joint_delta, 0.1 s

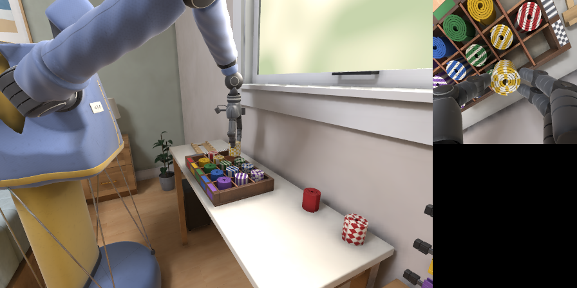R joints 117 23 -115 109 -69 19 106, 714 -43 150, 0 -1 -100, 37 93 -1, 45, tips 0 -34 176, 15 33 178, -15 33 178. Torso joints 587. Base. Camera 530 -929 434, 11 94 -31, 99 -12 -3

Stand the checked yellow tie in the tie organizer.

R484479510493504491518485t500511497i500491498m500490498 B500500500
